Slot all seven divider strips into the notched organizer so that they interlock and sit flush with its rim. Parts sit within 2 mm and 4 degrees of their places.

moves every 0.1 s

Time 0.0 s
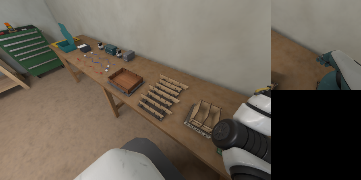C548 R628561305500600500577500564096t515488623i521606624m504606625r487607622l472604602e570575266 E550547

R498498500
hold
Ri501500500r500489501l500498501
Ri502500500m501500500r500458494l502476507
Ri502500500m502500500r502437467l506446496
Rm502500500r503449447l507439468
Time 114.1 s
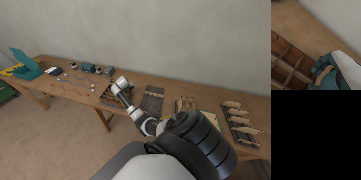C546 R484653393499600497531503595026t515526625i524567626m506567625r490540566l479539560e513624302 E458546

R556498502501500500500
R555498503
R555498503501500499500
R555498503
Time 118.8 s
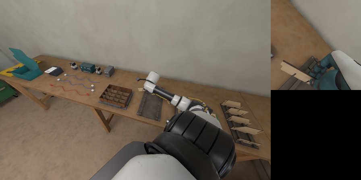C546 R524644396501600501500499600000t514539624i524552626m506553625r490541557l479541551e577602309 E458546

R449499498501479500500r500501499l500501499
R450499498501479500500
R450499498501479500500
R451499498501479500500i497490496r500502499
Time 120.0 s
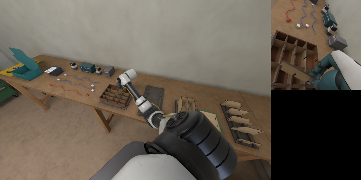C546 R468645395498600503426496567000t514539624i524552626m506553625r490543556l478542551e524620312 E458546

R452498497500479500500
R453498497500479501500
R459497498501480501500
R467499498501482501500
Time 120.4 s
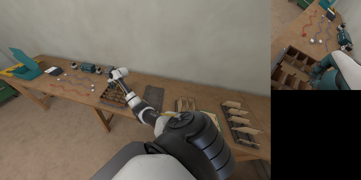C546 R449645395497600503410496543000t514539624i524552626m506553625r490543556l478542551e509614316 E458546

R479500498501487501500
R489503498500493501500
R497503498500497500500
R500502499
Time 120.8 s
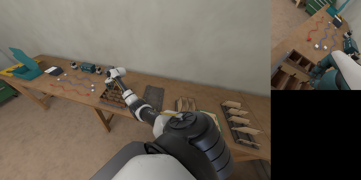C546 R443646395496600502405495531000t514539624i524552626m506553625r490543556l478542551e504610318 E458546

R500500499
hold
hold
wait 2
R501498498
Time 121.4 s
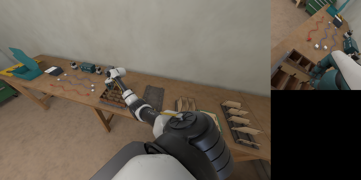C546 R443647395496600502405495531000t514539624i524552626m506553625r490543556l478542551e504610318 E458546

R502498497
hold
hold
hold
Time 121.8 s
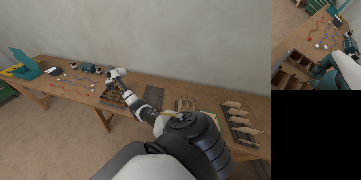C546 R444647394496600502405495531000t514539624i524552626m506553625r490543556l478542551e504610318 E458546

R499501500500504501500
R499504501499507501500
R499507500
R499506499
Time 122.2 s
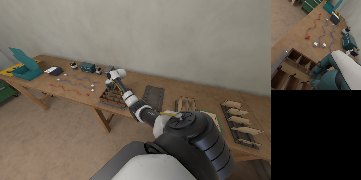C546 R443649395495600501407495537000t514539624i524552626m506553625r490543556l478542551e504611317 E458546

R500507498
R500507498
R500507499
R500508498
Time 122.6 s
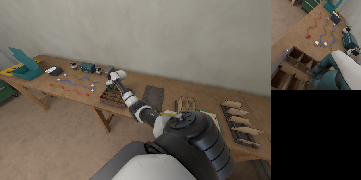C546 R443652395495600502407495537000t514539624i524552626m506553625r490543556l478542551e504611317 E458546

R500508498
R500507498
hold
R500502498
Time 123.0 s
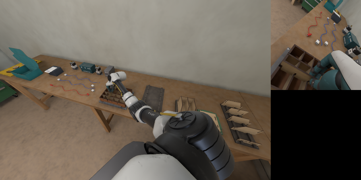C546 R443654395495600502407495537000t514539624i524552626m506553625r490543556l478542551e504611317 E458546

hold
hold
hold
R499502497
R499505496
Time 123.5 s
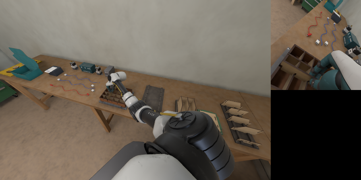C546 R443655395495600502407495537000t514539624i524552626m506553625r490543556l478542551e504612316 E458546

R500508496
R500509497
hold
hold
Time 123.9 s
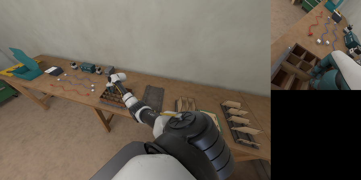C546 R443657395495600502407495537000t514539624i524552626m506553625r490543556l478542551e504612316 E458546

hold
hold
R500500498t501508497i499495498m500497498
R500499498t499500500i500499500m500499500
R500498498t500498500i500502500m500502500
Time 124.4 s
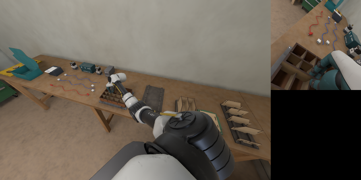C546 R443657395495600502407495537000t514538624i524552626m506554625r490543556l478542551e504612316 E458546

R500497498t500496500i500506501m500504500
R500493498t501494500i500510501m500507500r500499502l500499501
R500489498500500499500i500509500m500505500r500497503l500498505
R500487499499498497500t501498500i500503499r500498506l500499504
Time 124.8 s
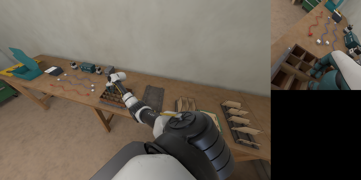C546 R443655394496600501407495537013t515532625i524561627m506560625r490542558l478540552e504612316 E458546

R500487499499497496500t500501500r500499504l501498504
R500490499499498497500m501500500l501499504
Rt500501500r500500502l501499504
Rr500500502
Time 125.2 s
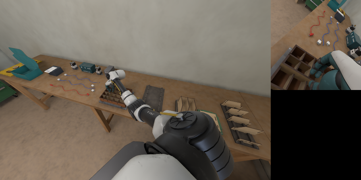C546 R444652394500600500406500535013t515533625i524561626m507560625r490540563l479539558e503610317 E458546

Rr500500502
Rr500500502
R500498498500499499500t500506500i500493500m500495500r500500503l500500501
R500499498499498497500
R500499499499497496500t500506500i500493499m500495500
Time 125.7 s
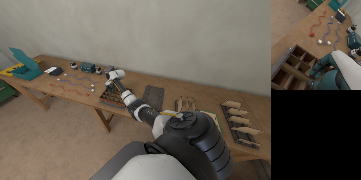C546 R444653394501600500406501534008t515536625i524558626m507558625r490540565l479539560e502609318 E458546

R501499499499498497500t500506500i500494499m500495500
R501499499500498498500m500495500
R501499499t500504498i499497499m500498499r500500499
R501501499t501511496i498494498m499495498r500500498l500501498
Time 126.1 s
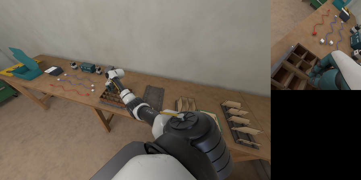C546 R444653394504600499405505531000t515541625i524551625m507552625r490540566l479539560e500607319 E458546

R501505498t501512495i498494498m499495497r500500497l501500497
R500508498t501504499i499498499m500498499r500500497l501501497
R500510498r500500497l501500497
R500511498i500499500r500500497
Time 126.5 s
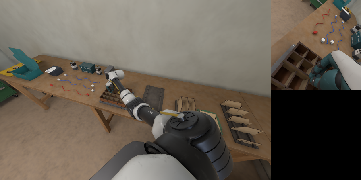C546 R444655395504600499405504531000t514542624i523550625m506552625r490540563l479539557e500607319 E458546

R501511498r500501498l500501498
R500509498
hold
Rt501512496i499496498m499495498
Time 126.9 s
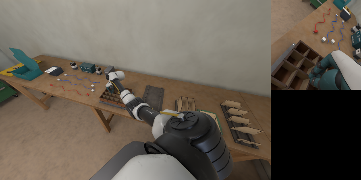C546 R444658395504600499405504531000t515542624i524549625m507552625r491541561l479540554e500607319 E458546

Rt502519492i498492496m499492496r499500499l500500499
Rt502521490m499491495r499501498l500501498
Rt502520491m499492496r500500498l500500498
R501501497t502510495i499499499m499499498r500499500l501500500
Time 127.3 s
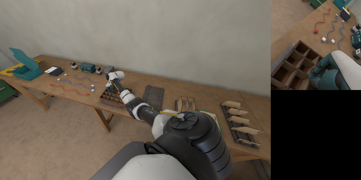C546 R444658395504600499405504531000t515544623i524548624m506550624r490542559l478541553e500607319 E458546

R502497497t501493499i501511501m500510500r500500503l500500502
R502492497t500480501i501520502m500513501r500499504l500499506
R502487497m500516502
R508476495i500512500r500500502
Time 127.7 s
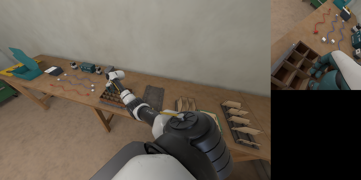C546 R445656394504600499405505531013t515533623i525562626m506561625r490541562l478540557e501608318 E458546

R518467492t500495500r500500502
R531465489i499502500r500500502
R542470485i499500500r500500502l500499501
R551481483r500500502
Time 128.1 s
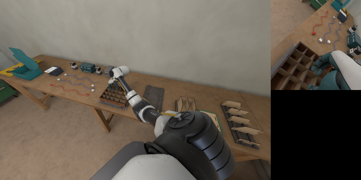C546 R456644391504600499405504531030t515525624i524569626m506569626r490540565l478540559e512614317 E458546

R553490481t500501501
R552497481l501500500
R546498483
R535499487
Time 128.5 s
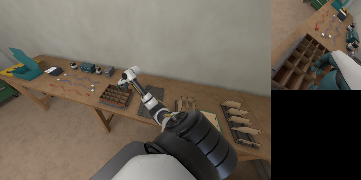C546 R476641384504600499405504531028t515525625i524569625m506569626r490540566l479539560e537617315 E458546

R522498491
R511499494
hold
hold
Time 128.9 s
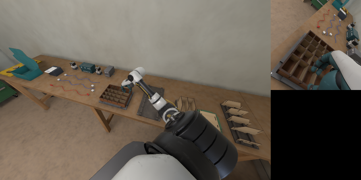C546 R482641381504600499405504531028t515526625i524569625m506569626r490540566l479539560e546616314 E458546

hold
hold
hold
hold
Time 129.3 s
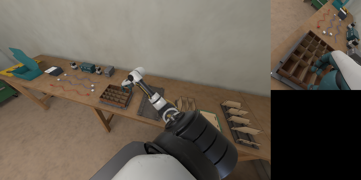C546 R482642382504600499405505531028t515526625i524569625m506569626r490540566l479539560e546616314 E458546

hold
hold
hold
hold
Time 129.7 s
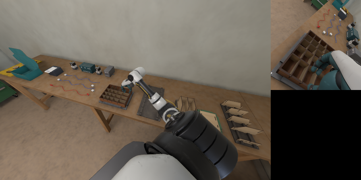C546 R482642382504600499405505531028t515526625i524569625m506569626r490540566l479539560e546616314 E458546

done
